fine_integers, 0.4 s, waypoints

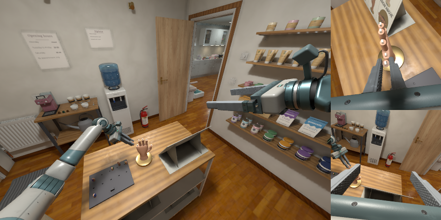R 525 -185 669, 76 50 -41, 59 -80 12, 128. L 696 284 221, 22 -53 -82, -96 -25 -9, 17. Base. Camera 147 5 840, 85 5 -52, 6 -100 0
52534,-18488,66932,-22992,-8565,-15432,12800,69627,28400,22077,21492,-17107,7518,1686,0,0,0

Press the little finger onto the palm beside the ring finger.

52448,-18413,66979,-22974,-8577,-15457,12800,69841,28214,22192,21506,-17110,7568,0,-8,0,2
